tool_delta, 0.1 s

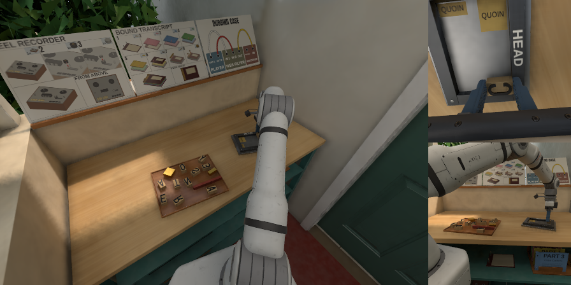R 257 653 783, 0 100 0, -20 0 98, 41. Base. Camera 695, 0 68 73, 100 0 0

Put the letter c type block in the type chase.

R500500500500500500515 B500500500
